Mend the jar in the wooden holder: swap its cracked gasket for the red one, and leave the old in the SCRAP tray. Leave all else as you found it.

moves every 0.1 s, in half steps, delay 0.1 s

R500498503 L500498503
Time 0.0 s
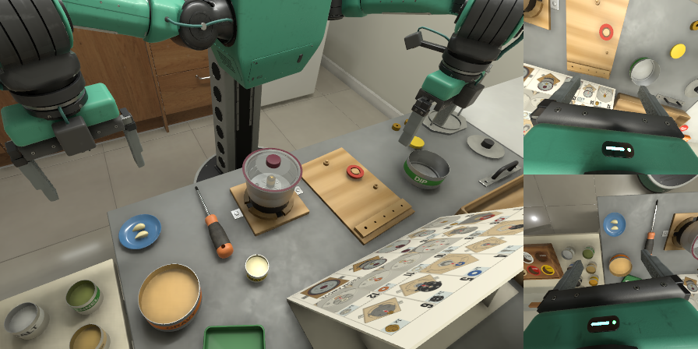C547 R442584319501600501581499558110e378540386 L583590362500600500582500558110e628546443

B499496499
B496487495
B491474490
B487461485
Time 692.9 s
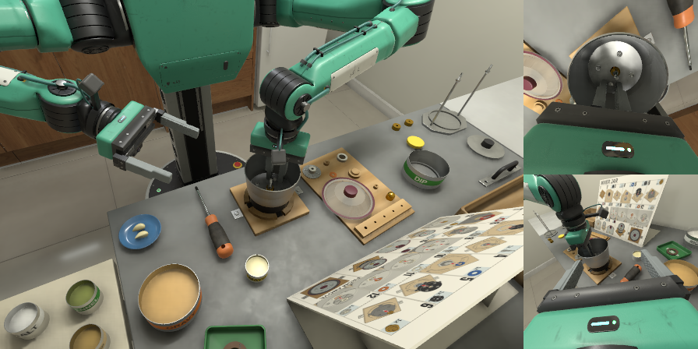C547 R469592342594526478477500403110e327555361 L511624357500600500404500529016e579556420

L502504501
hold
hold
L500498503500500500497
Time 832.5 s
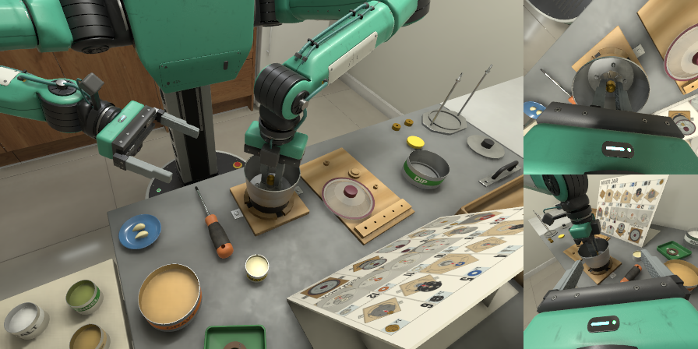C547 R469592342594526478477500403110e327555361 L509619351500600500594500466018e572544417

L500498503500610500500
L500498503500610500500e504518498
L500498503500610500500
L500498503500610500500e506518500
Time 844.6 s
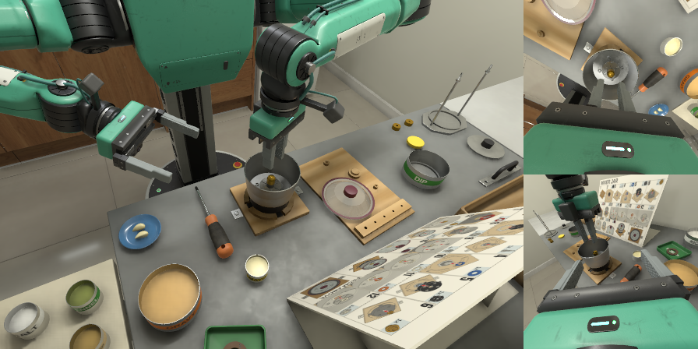C547 R469592342594526478477500403110e327555361 L509604351500600500449500414026e573543418

L502500504500386500500
L500498503500386500500e490476502
L500498503500386500500
L500496503500386500500e487472503
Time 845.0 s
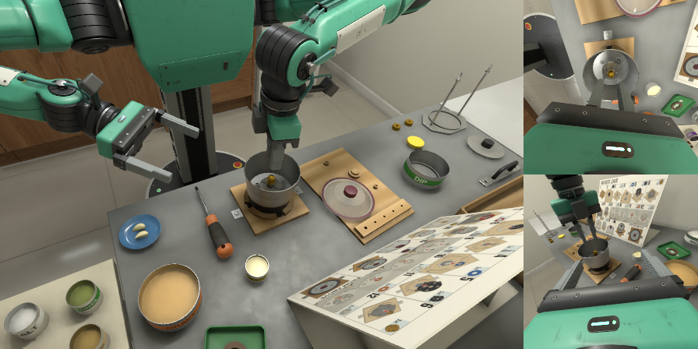C547 R469592342594526478477500403110e327555361 L509604351500600500520500402026e572538419

L500498503500388500500
L500498503500388500500e486470504
L509500502500392500516
L543498505500420500500
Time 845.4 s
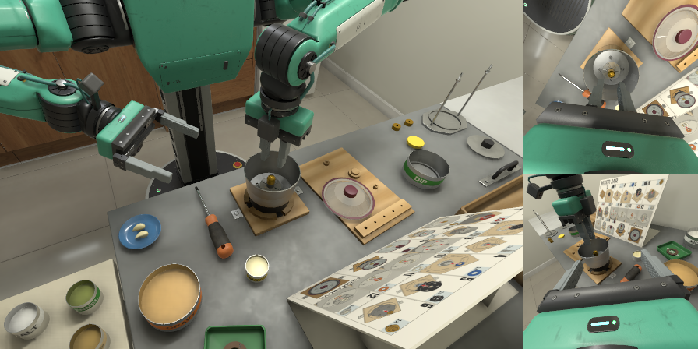C547 R469592342594526478477500403110e327555360 L509604351500600500590500457026e569532420

L580498507499452502500e534498537
L602498510499468502500e545502546
L603498511500472500500e542506543
L600498508500474500500e537508539
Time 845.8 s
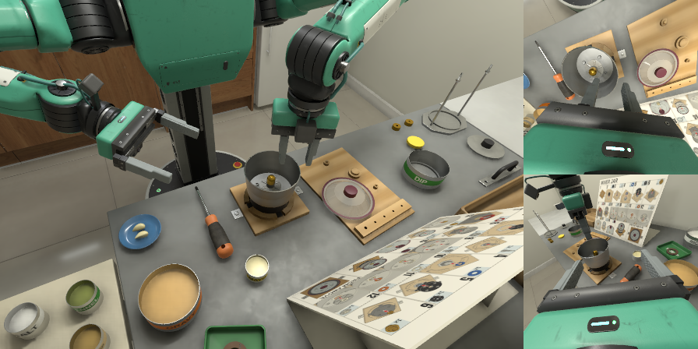C547 R469592342594526478477500403110e327555360 L522604352499600500600501500042e575530428

L597500509500474500500
L589502507500472500500
L580512507500472500500
L572526508500472497500
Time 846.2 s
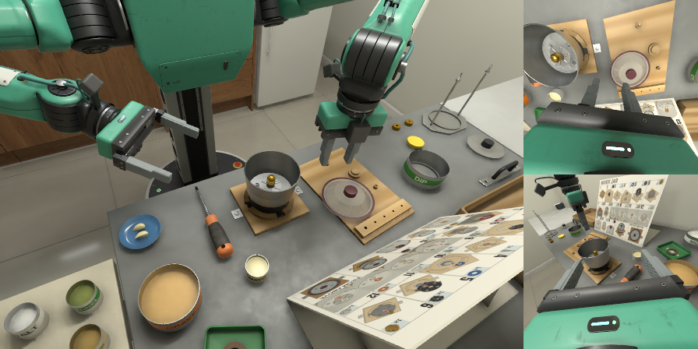C547 R469592342594526478477500403110e327555361 L543604353499600500598501520042e583532436

L564544507500472497500e517520511
L540568505500472500500e509526495
L516582503500474500500e504532483
L502558501500484500500
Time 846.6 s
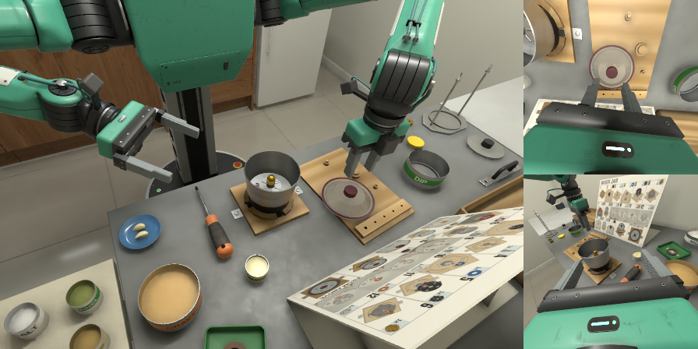C547 R469592342594526478477500403110e327555361 L555612354500600500593500538042e587536439

hold
hold
hold
hold
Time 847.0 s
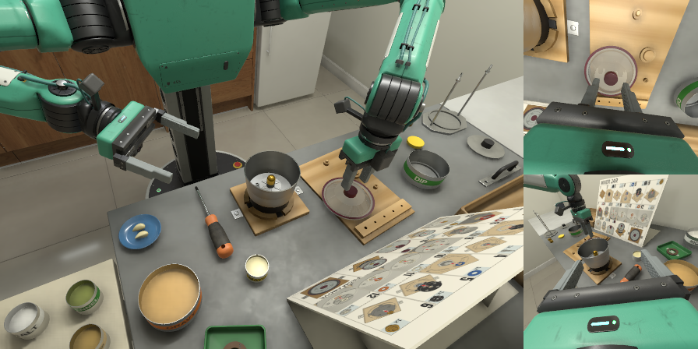C547 R469592342594526478477500403110e327555361 L556621354500600500589500546042e588539438

hold
L502522501
L502542501
L502544501
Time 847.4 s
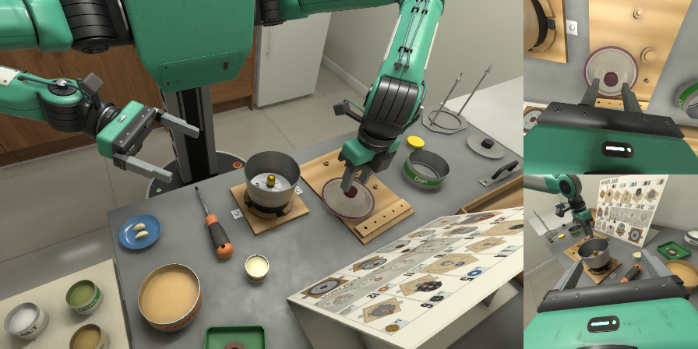C547 R469592342594526478477500403110e327555361 L556625354500600500589500546042e588540438

L500530503
L500514503
L500502503
hold
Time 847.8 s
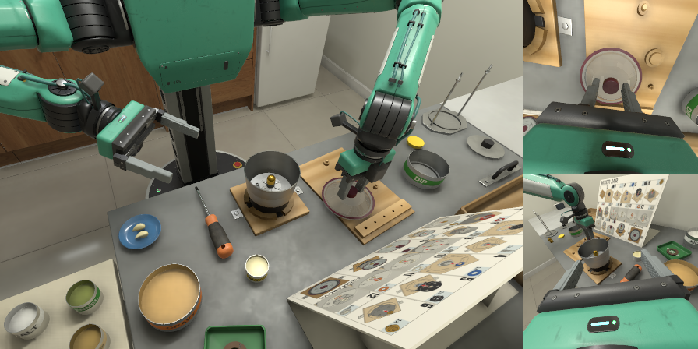C547 R469592342594526478477500403110e327555361 L556630354500600500589500546042e588544436

L500500503500500500497
hold
L500500503500500500497
hold
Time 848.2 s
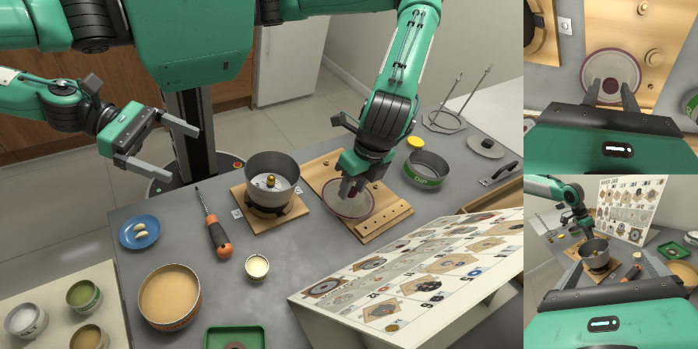C547 R469592342594526478477500403110e327555361 L556630354500600500589500546036e588544436

L500500503500500500497
hold
L500500503500500500497
hold
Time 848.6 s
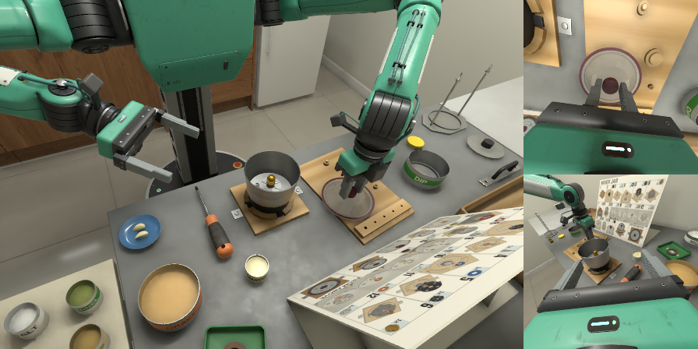C547 R469592342594526478477500403110e327555361 L556630354500600500589500546030e588543436

L500500503500500500497
hold
L500500503500500500497
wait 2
L500490503500500500493e496492499
L500480503
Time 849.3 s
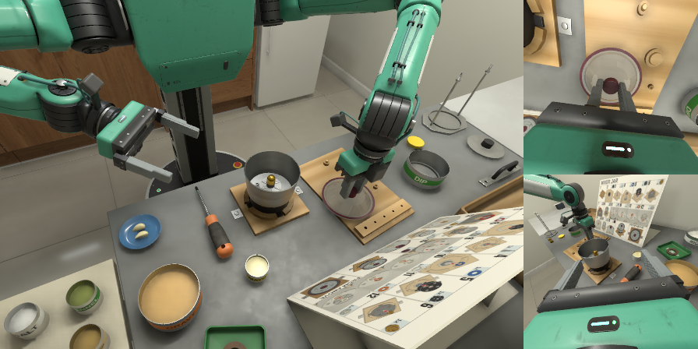C547 R469592342594526478477500403110e327555361 L556630354500600500589500546028e588543436

L499470502
L500464503
L502440501
L499412502e494464513
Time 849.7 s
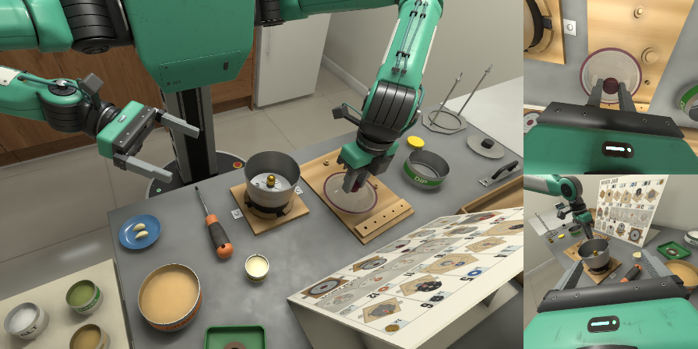C547 R469592342594526478477500403110e327555361 L556624354500600500589500546028e588541437

L493402502e490458512
L486408501e488464508
L470426501500506500500e483470499
L453444500500512500500e479474490
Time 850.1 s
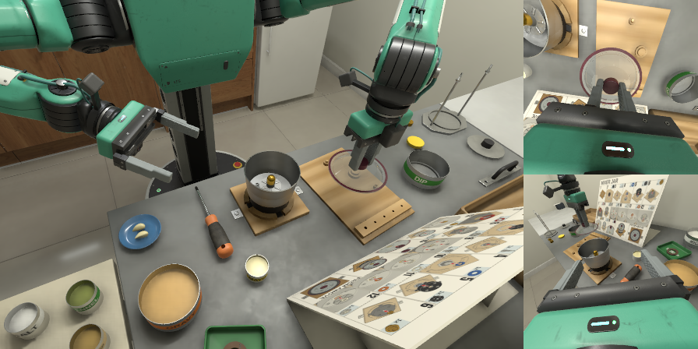C547 R469592342594526478477500403110e327555361 L555606354500600500589500546028e586533440

L433464499500518500500e476482479
L419478497499524502500e473488470
L408492498500526500500e467490462
L400496497500526500500e464494456
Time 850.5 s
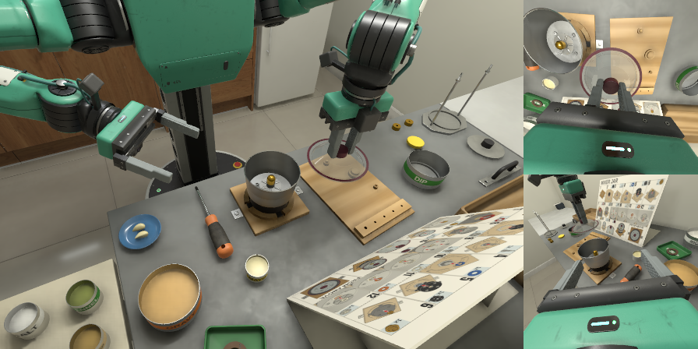C547 R469592342594526478477500403110e327555361 L539598353500600500595500532028e581528437

L398500497500526500500e459494455
L400500497499526502500e458496454
L408502498499526502500e459500455
L418506499500524500500e461504459
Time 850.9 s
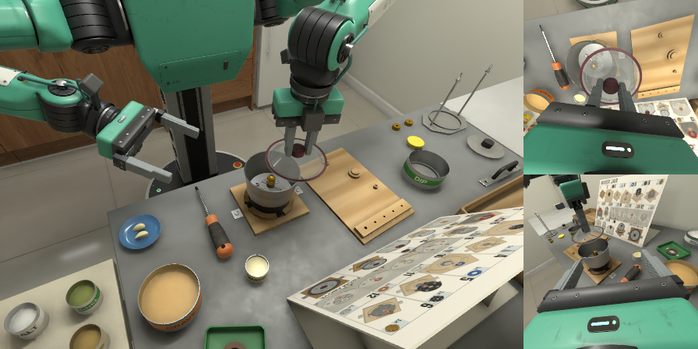C547 R469592342594526478477500403110e327555361 L520598352500600500599500516028e573526428

L450506500500516500500e473506472
L483500501e491504489
hold
hold
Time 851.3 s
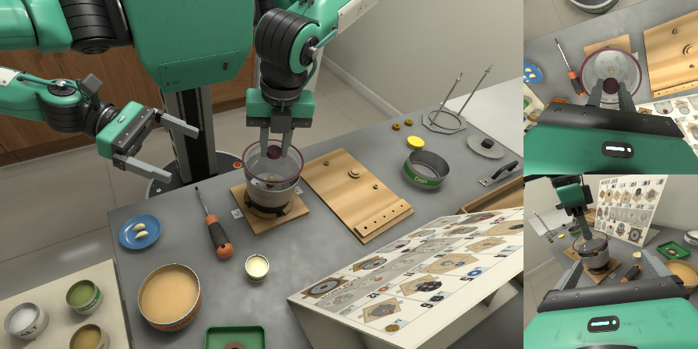C547 R469592342594526478477500403110e327555361 L508599351500600500600500504028e567526423

hold
hold
L502512501
L503524500
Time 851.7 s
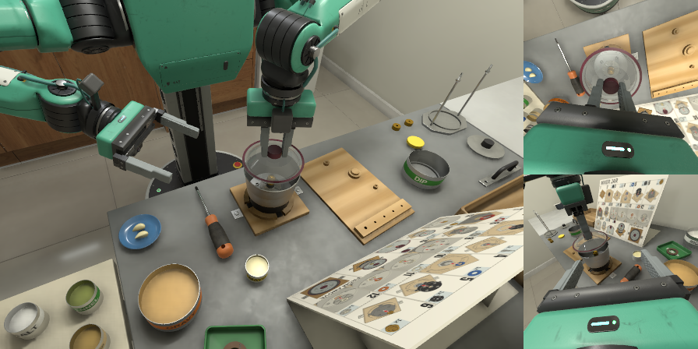C547 R469592342594526478477500403110e327555361 L509599351500600500600500504028e567526423

L503520500
L502506501
L500504503
L500510503
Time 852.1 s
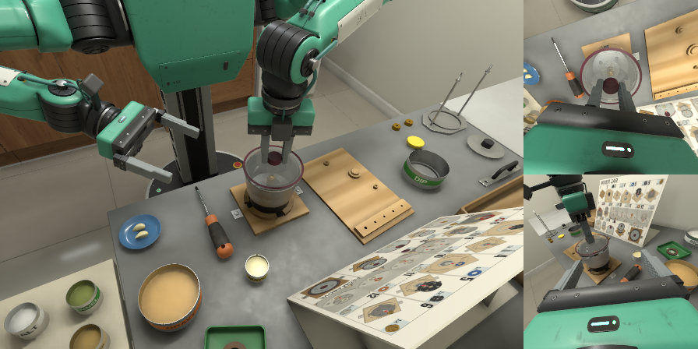C547 R469592342594526478477500403110e327555361 L509603351500600500600500504028e568528422

L500514503
L500516503
L502516501
L502522504
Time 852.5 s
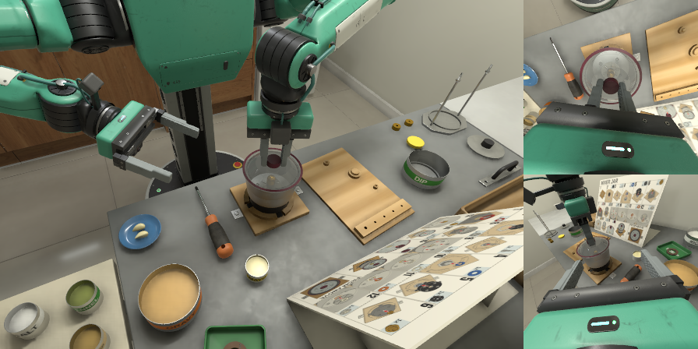C547 R469592342594526478477500403110e327555361 L509605351500600500600500504028e568529421

L503530503
L503536503e499514492
L502542501e498514490
L502548501
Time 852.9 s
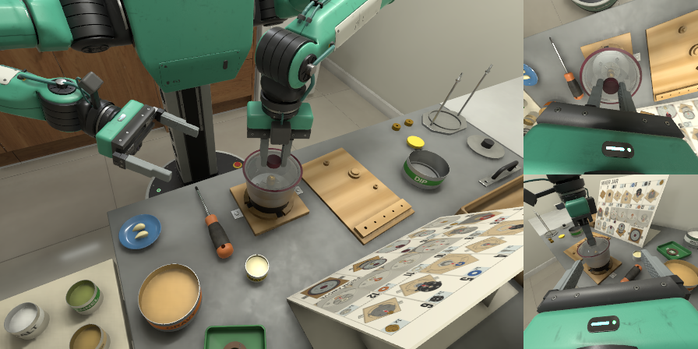C547 R468592343594526478477500403110e327555360 L509605351500600499600500504028e568529421

L503550503
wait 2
L503548503
L503538503
L502526504
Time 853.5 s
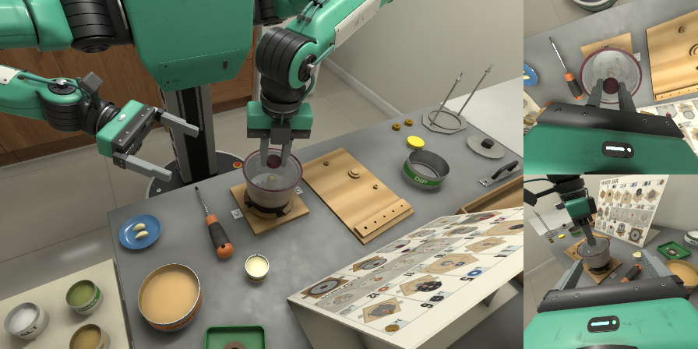C547 R468592343594526478477500403110e327555360 L509605351500600499600500504028e567529421

L500514503
L500504503
L500500503
L500496503
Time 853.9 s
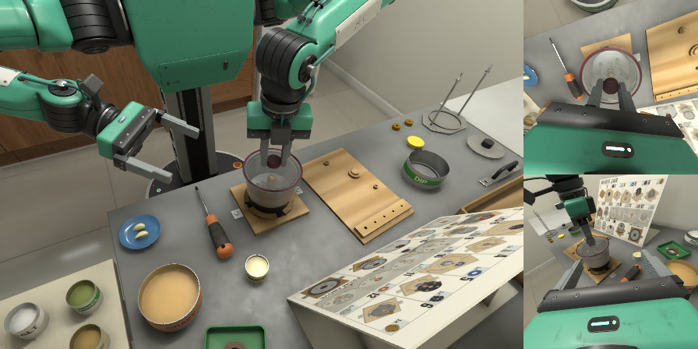C547 R469592342594526478477500403110e327555360 L509605351500600500600500504028e568529421

hold
L500494503
hold
hold
hold
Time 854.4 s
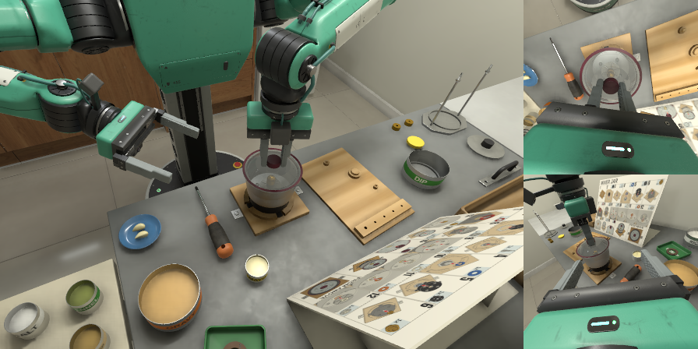C547 R469592342594526478477500403110e327555361 L509605351500600500600500504028e568529421

hold
L502494501
hold
L502494504
hold
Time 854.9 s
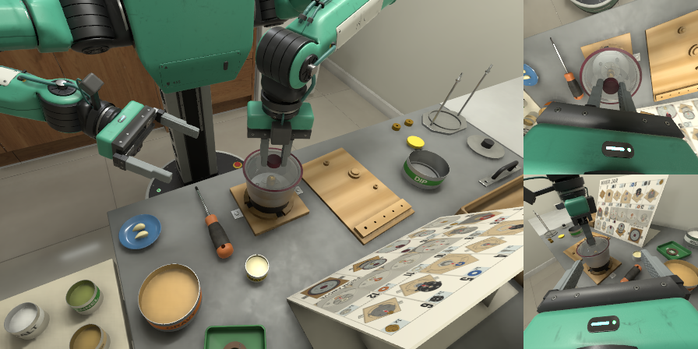C547 R469592342594526478477500403110e327555361 L509605351500600500600500504028e568529421

hold
L500498503
L500502503
L500504503
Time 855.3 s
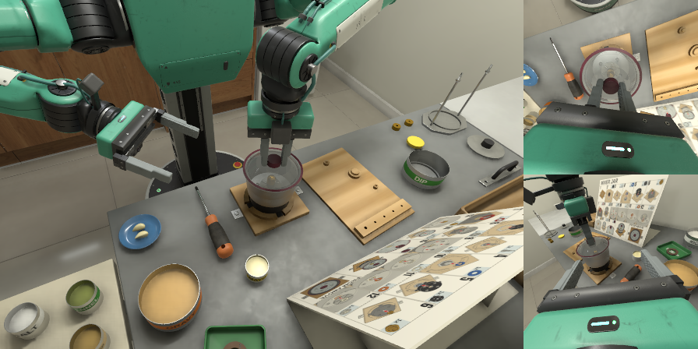C547 R469592342594526478477500403110e327555361 L509605351500600500600500504028e568529421

L502504501
L502506501
L502506501500500500517
hold
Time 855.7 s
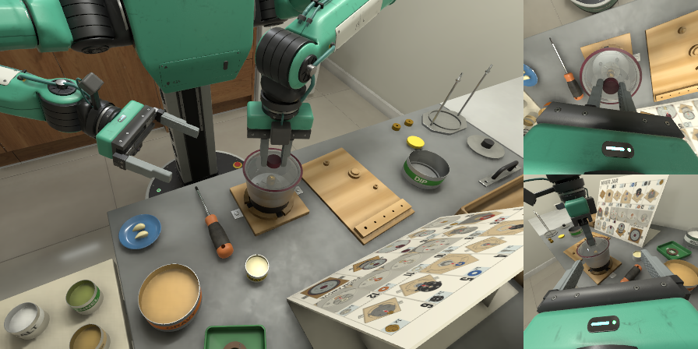C547 R469592342594526478477500403110e327555361 L509605351500600500600500504028e568529421

hold
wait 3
L500500503
L500468506e496484507
L502432510e496468517
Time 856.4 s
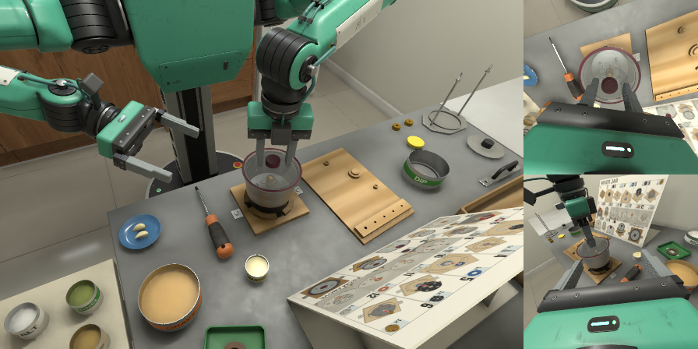C547 R469592342594526478477500403110e327555361 L509605351500600500600500504045e568529421

L507420529e507464532
L513434550499500502535e519470542
L521450568
L525460579
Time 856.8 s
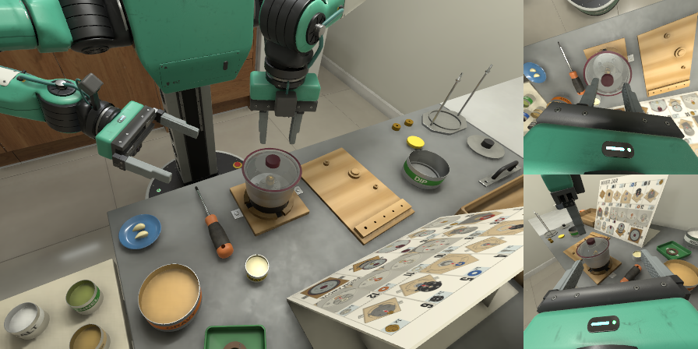C547 R468592342594526478477500403110e327555361 L510592356500600500600500504046e570522428

L526466587
L523470582
L515480554e519488540
L506492521
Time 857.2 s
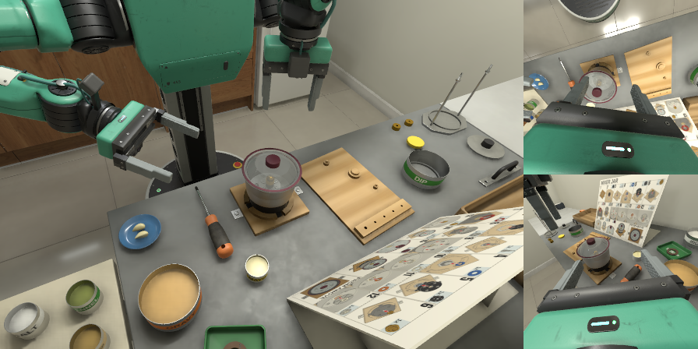C547 R469592342594526478477500403110e327555361 L515584372500600499600500504080e578519442

hold
hold
hold
hold
